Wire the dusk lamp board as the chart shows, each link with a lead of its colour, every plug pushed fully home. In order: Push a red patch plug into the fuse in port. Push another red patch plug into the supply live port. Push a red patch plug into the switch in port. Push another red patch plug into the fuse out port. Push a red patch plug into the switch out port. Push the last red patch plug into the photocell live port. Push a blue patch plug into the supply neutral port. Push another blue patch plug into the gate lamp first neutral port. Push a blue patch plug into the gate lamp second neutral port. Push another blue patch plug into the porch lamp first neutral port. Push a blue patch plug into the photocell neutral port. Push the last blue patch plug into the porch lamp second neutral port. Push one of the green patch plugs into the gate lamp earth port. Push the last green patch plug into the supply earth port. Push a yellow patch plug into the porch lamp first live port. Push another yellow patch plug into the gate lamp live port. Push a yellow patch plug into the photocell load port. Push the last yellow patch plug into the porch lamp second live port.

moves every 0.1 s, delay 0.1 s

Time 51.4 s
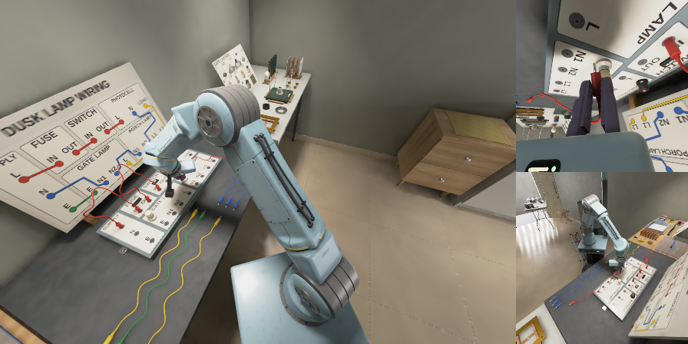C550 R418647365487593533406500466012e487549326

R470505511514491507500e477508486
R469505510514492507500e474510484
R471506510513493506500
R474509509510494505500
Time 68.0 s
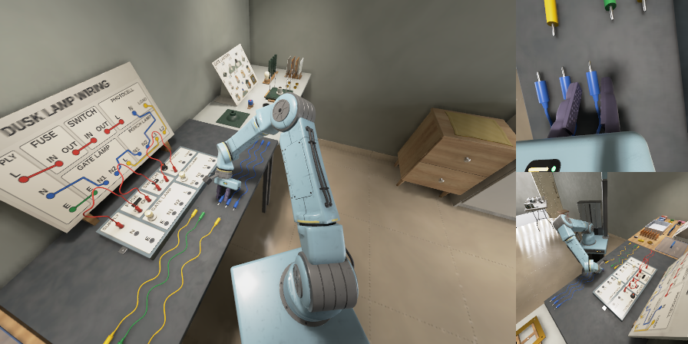C550 R458668354478578442407500536027e524572361

R500501500
R500501500500500500473
hold
hold
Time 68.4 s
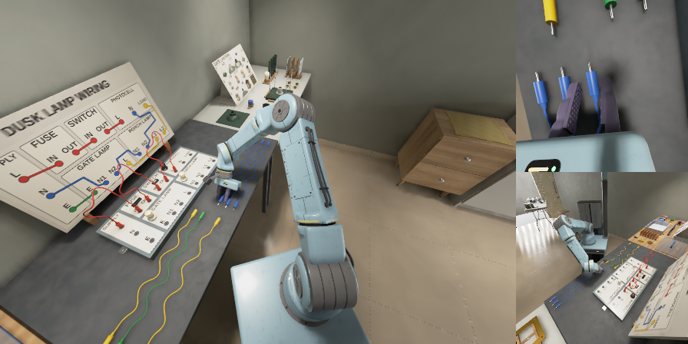C550 R458668355477578442407500536023e524572361

hold
hold
hold
hold
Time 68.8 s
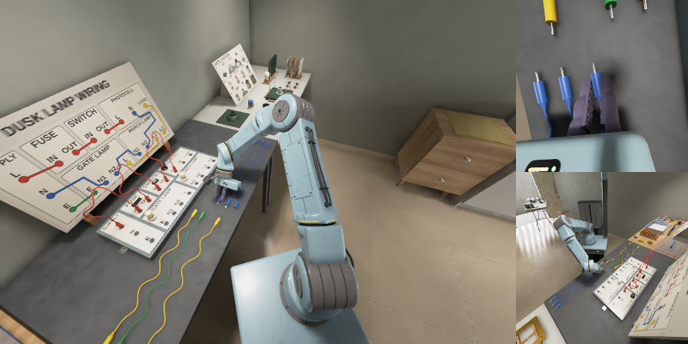C550 R458668355477578442407500536011e524572361

hold
R499491496503500498500
R497482490507499497500
R492478481512498496500e486464475
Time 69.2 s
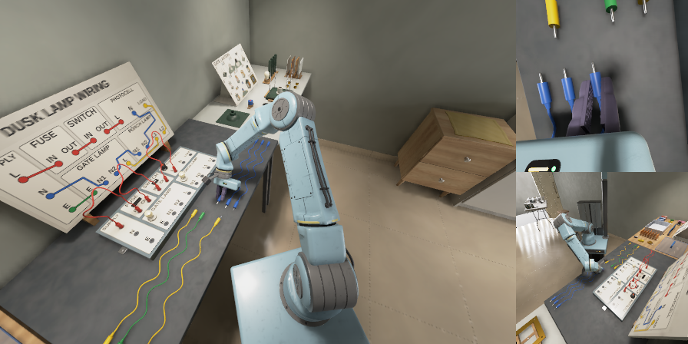C550 R458666353479580444407500536011e523570360

R488480476516497494500e478460468
R483481473517497493500e470460461
R481484473517498494500
R479487474517498494500
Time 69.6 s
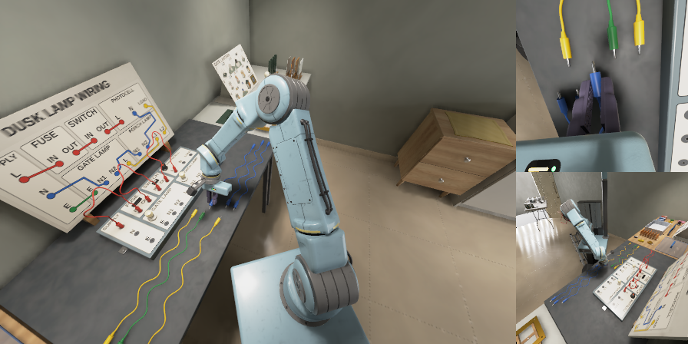C550 R452658342488593464405500532011e514553346

R477488474518497494500
R475490475518497494500
R475491477517498495500e467486456
R473492479517498495500e469491459
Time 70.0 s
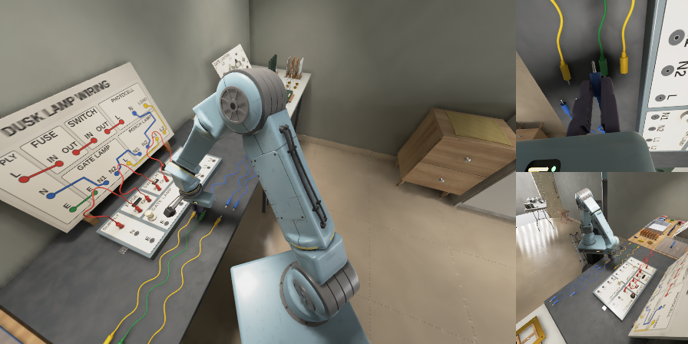C550 R442653331497599490404500529011e498542326

R472493479517498495500
R471494480517498495500
R470494481518498495500
R468494482518497496500
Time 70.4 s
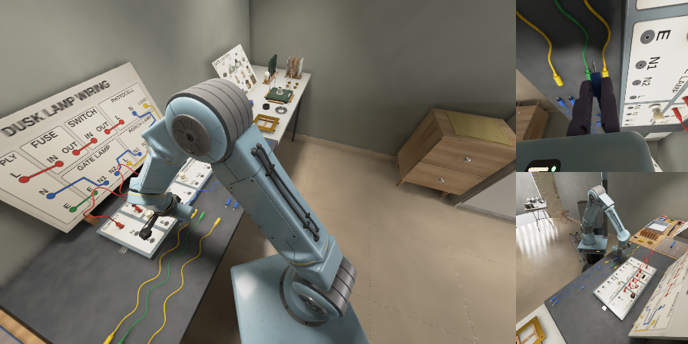C550 R429650322504599515403500526011e484540307

R467495483518497496500
R467497485518498495500
R465498486519498496500
R465498488519498496500
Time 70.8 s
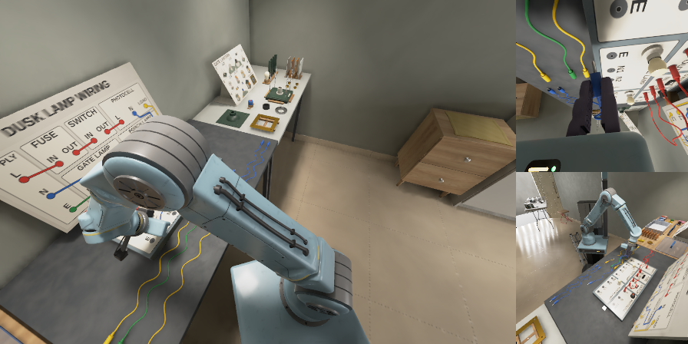C550 R415648314509591541402500522011e471544290

R465499490518498496500
R464502492518497496500
R464504495518497496500
R469506500517498497500
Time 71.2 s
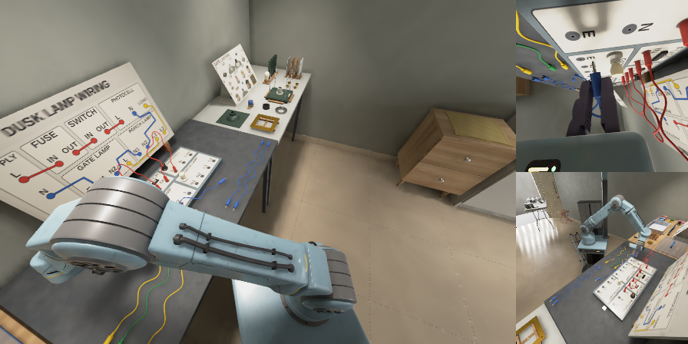C550 R399648310512575565402500518011e458556275

R475509505514498498500
R485510509510498499500
R493510511505499499500
R497507508
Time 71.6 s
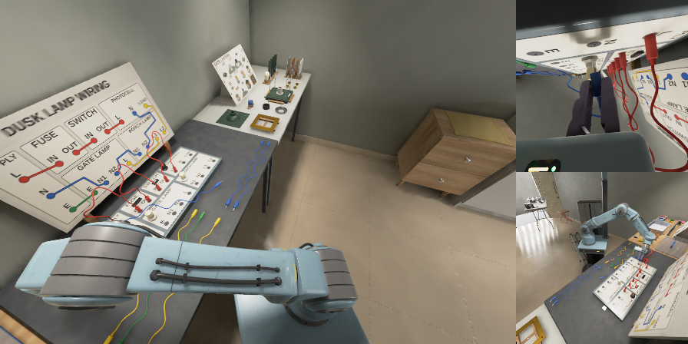C550 R390652312512561578401499516011e449570267

hold
hold
hold
R501504500
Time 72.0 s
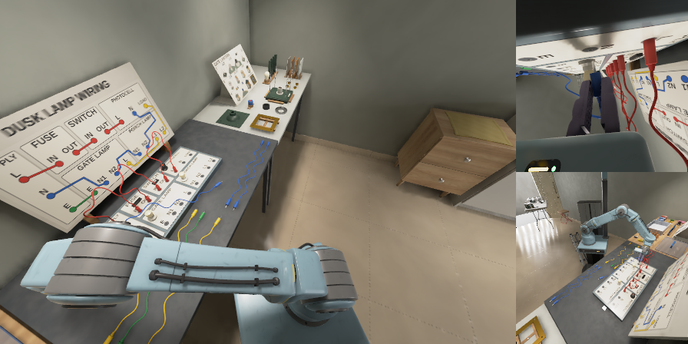C550 R389653314512561578401500516011e447572268

R502507500500500501500
R501507500
R500506500
R500507500
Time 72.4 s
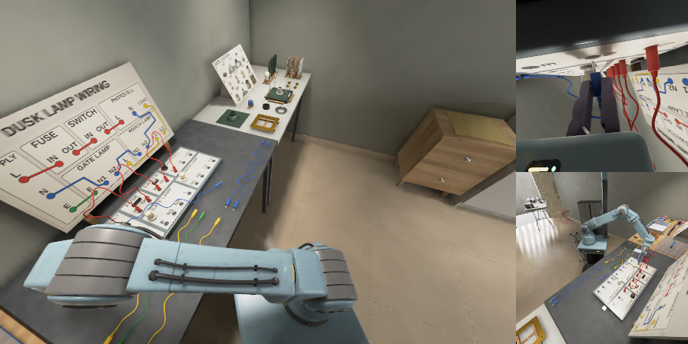C550 R390656314512561578401499516011e447573268

R500507500
R500505500
hold
hold
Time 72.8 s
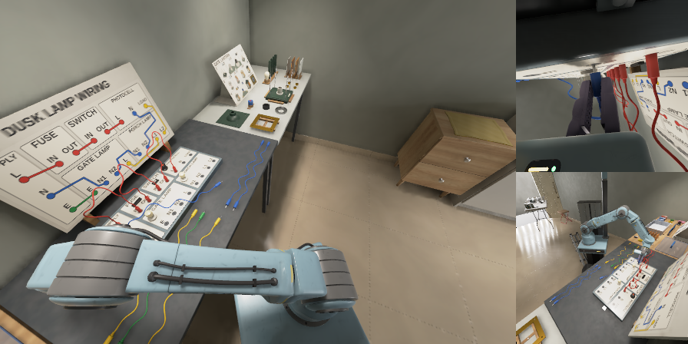C550 R390657314512561578401499516011e446575268

R501507500
R501513500
R501514500
R501515501
R501511500
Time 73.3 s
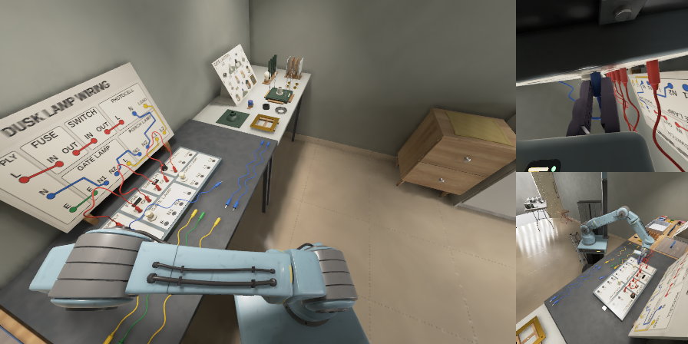C550 R389660314512561579401498516011e445576267

hold
hold
R500507500500500500500
R500502500500500500516
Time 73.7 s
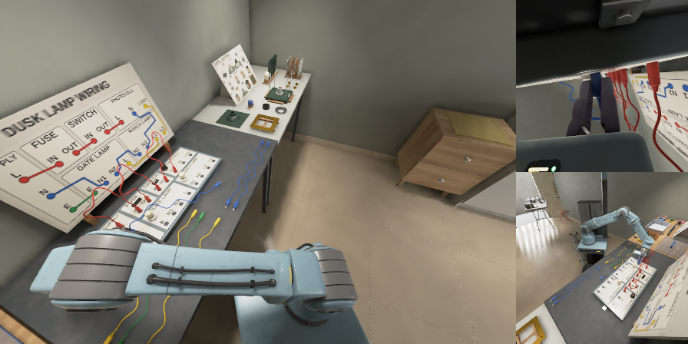C550 R389660314512560579401498516011e445577267

hold
R500501501
Re500499504
R500499499
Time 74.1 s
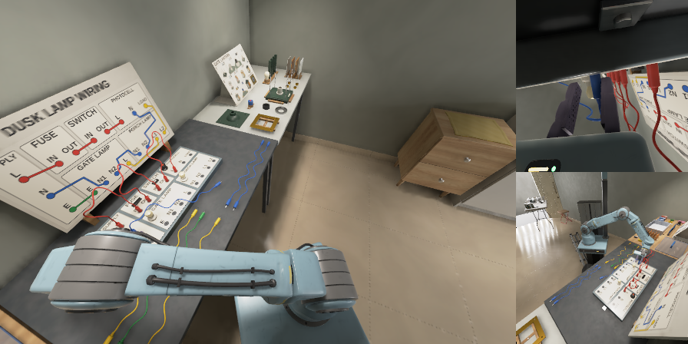C550 R389660314512560579401498516027e445577267

R497495496
R495490491
R500480487500502500500
R510473486500504500500
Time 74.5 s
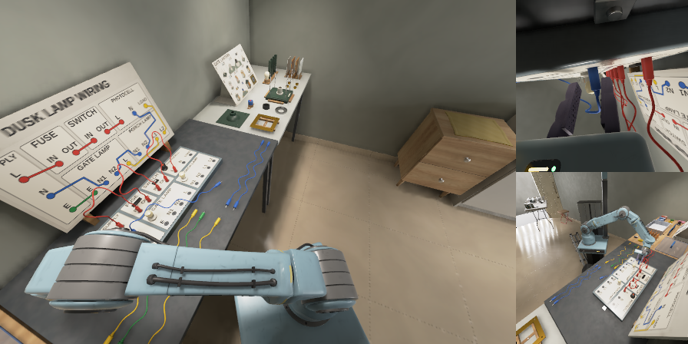C550 R389657311512560579401499516027e446576267

R527476496499506501500
R540484509499508501500
R544490519498509500500
R543496524496508500500
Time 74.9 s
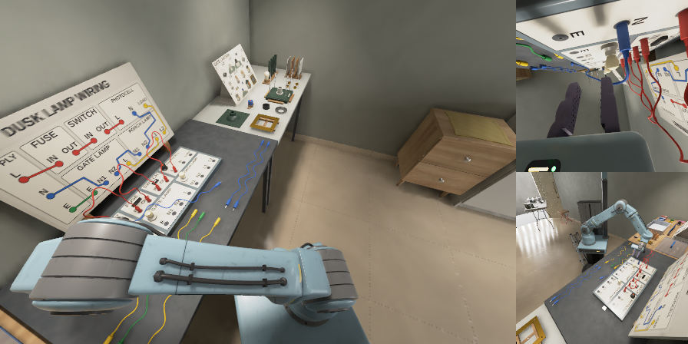C550 R401648311519561577403498526027e452565266

R542500528495508501500
R540501530495508502500
R537502531494508502500
R536504533493508502500e515486532
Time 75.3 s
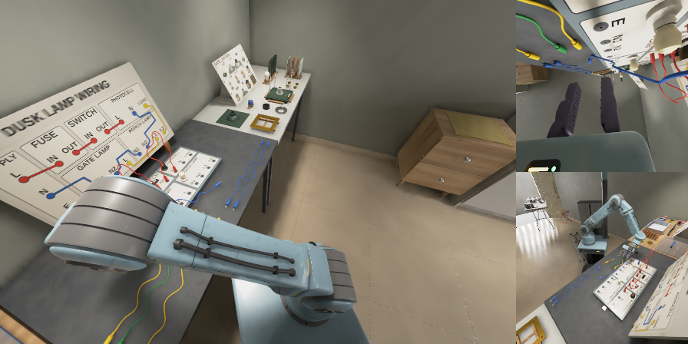C550 R419648324526567569407498537027e459554275

R535505535493508503500
R533506537492508503500
R530507536491508504500
R528507538491507505500
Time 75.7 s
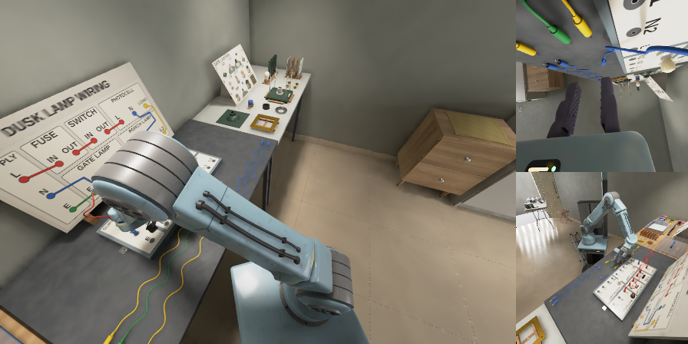C550 R434650340531576557412499548027e466549289

R526508539491507506500
R524509540491508506500
R522511541490508507500
R520512540489507507500
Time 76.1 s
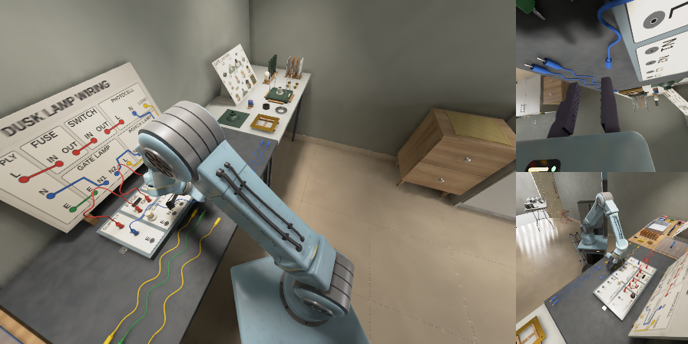C550 R445654358530585543419499559027e473548304

R515512536490506507500
R511513530492505507500
R506513521495503505500
R503511513497502503500
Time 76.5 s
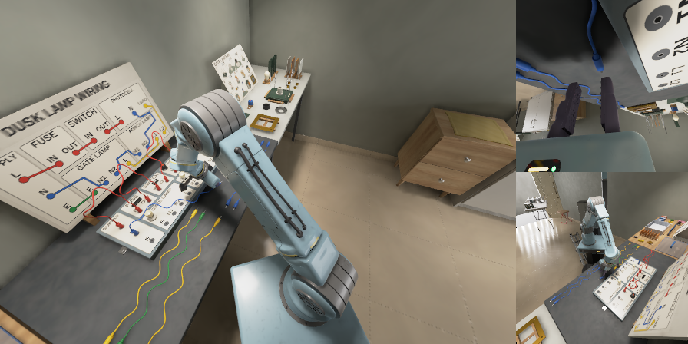C550 R451659372524593528424499565027e480551321

R501506506498501502500
hold
hold
hold
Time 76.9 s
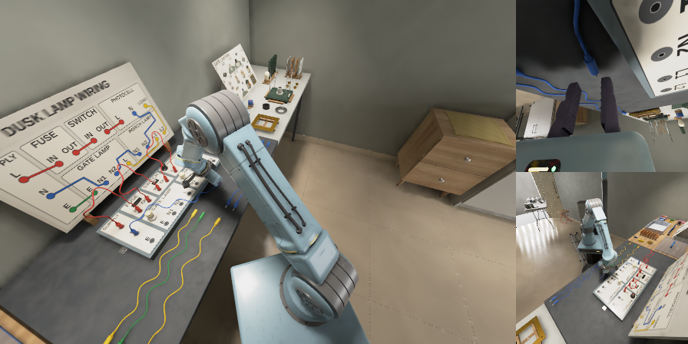C550 R451662375522594525425499566027e482553326

R500508499500500500497
R500515498500500500497
R500516499500500500497
R501513500
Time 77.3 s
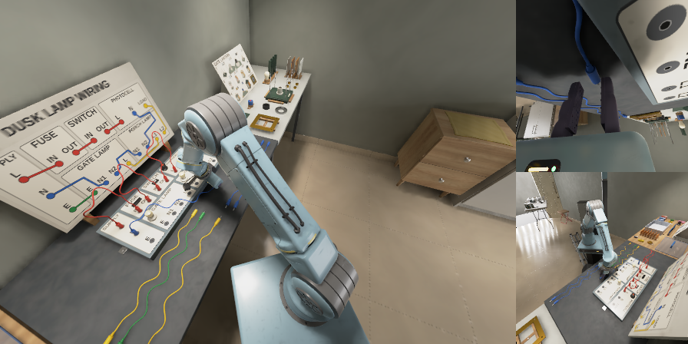C550 R451666374522594525425499566024e480555327

R501511500
R500507499
R500503499
hold
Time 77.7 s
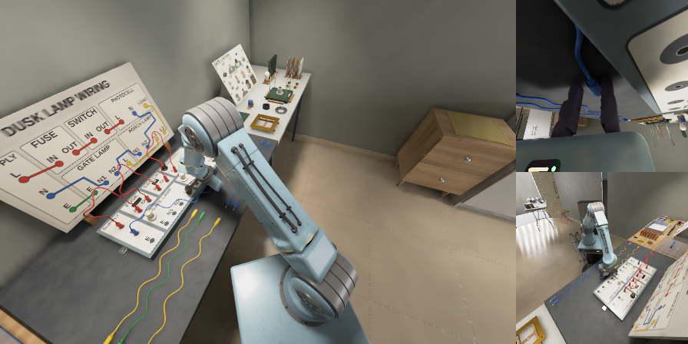C550 R451670374522594525425499566024e478558328

R500501500499500500476
hold
hold
hold
hold
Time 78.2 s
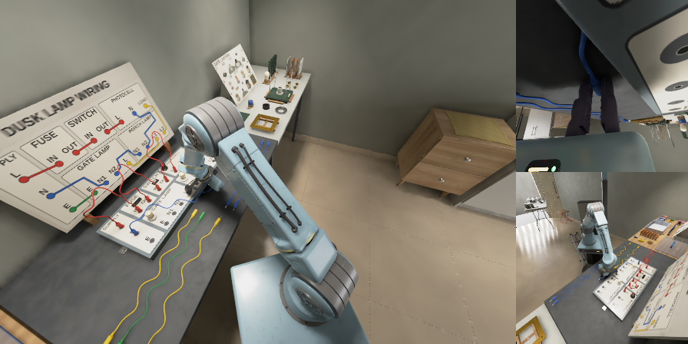C550 R451670374522594525425500566012e479558328

hold
R500491500498501502500
R499479499495502505500e523486507
R500469499491504509500
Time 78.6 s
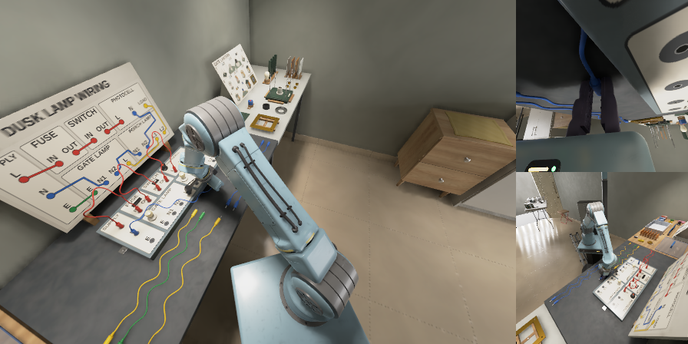C550 R452668374521595524426500567012e480557328

R499466499488505511500
R498464498488505512500
R497463496488505513500
R496461495487506513500
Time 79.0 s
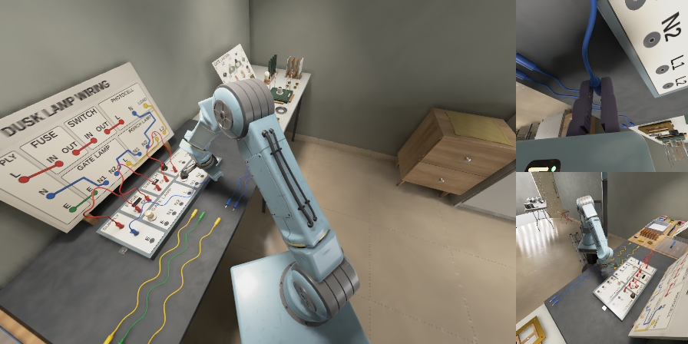C550 R451654374507599508430499572012e495549332

R495461495487506513500
R494460493488505514500
R493460492489505514500
R491459491489505514500e527490499
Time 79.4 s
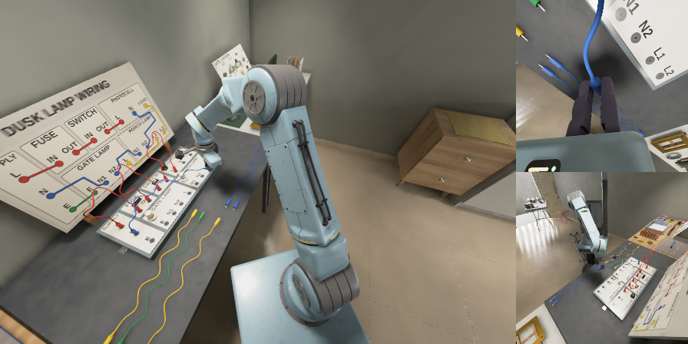C550 R449636371487599490437500577012e509542333

R490459490489505515500e526491498
R489458488489506515500e523491495
R485458484490505515500
R482459480490505515500
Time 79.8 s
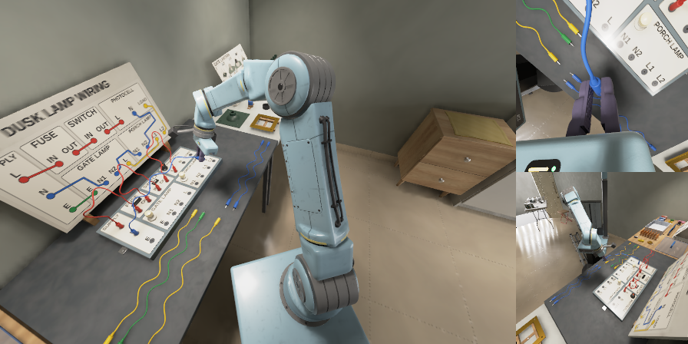C550 R445618366465591476443500582012e520538331

R479462477490505515500
R473474471491505515500
R468488466492505515500
R469509466492505515500
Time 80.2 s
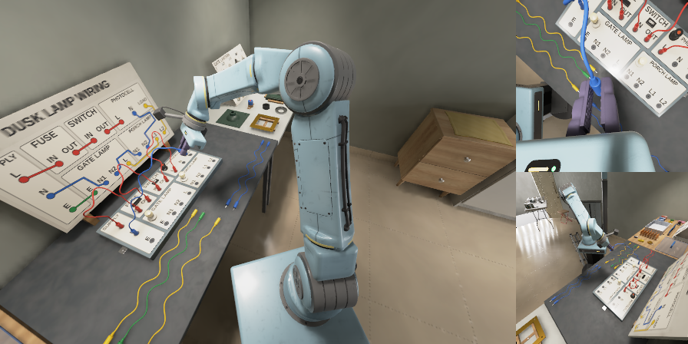C550 R435602356445577467450501586012e525534327

R473527470493505514500e505515523
R479539477493505513500
R484543481494504513500
R488542486495503511500
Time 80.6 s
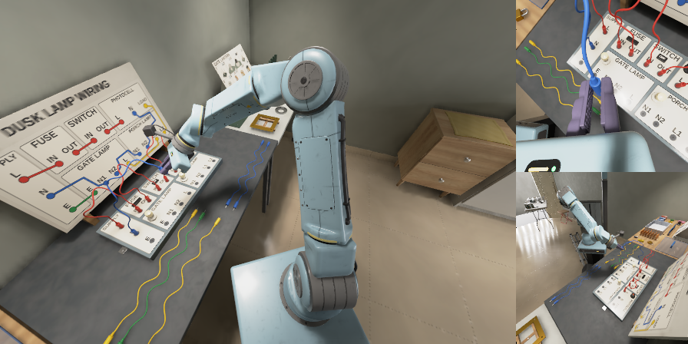C550 R423611343428559464456501590012e526540335

R492538490496503508500e508548545
R493536491497503507500e510555544
R495535493497502507500e512563543
R497532496497502507500
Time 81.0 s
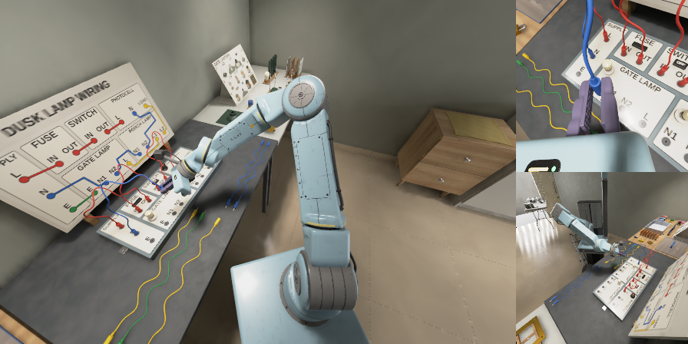C550 R419628337419546465461501592012e530562356

R497531495498502506500
R497532496498502506500
R498532497498502505500
R499528498499501504500
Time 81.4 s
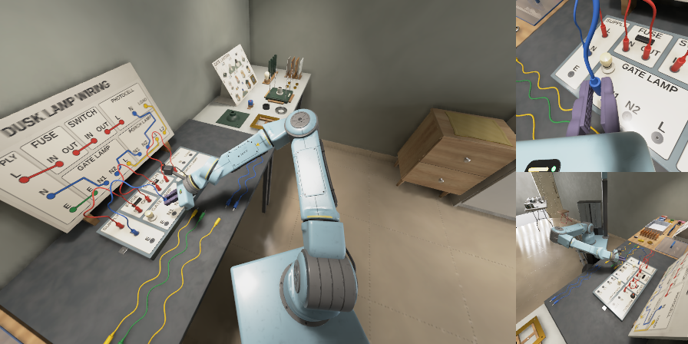C550 R417643336414537466463501593012e536594371

R499521498499500502500
R500511500
hold
R500501500
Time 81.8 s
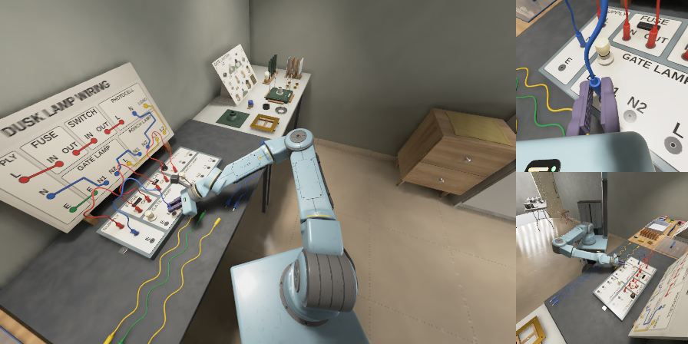C550 R417652335412533466464501593012e538610373

hold
hold
R500502500
R500505499501500500500
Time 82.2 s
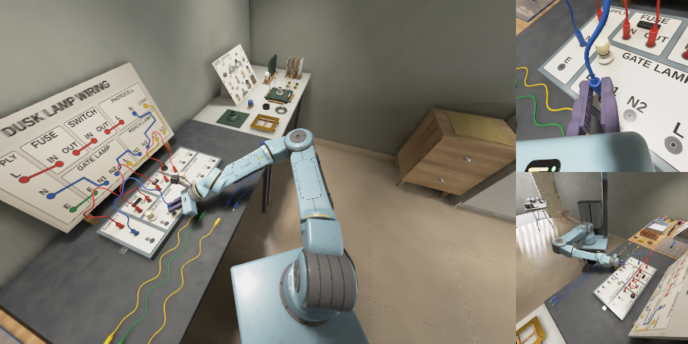C550 R417652335412533466464501593012e538610373

R500507499
R500506500
R501506501
R500507500
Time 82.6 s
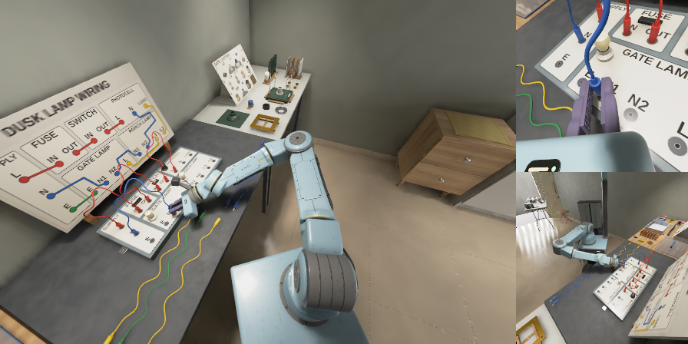C550 R417655335412534466464500593012e538613374

R500506500
hold
hold
hold
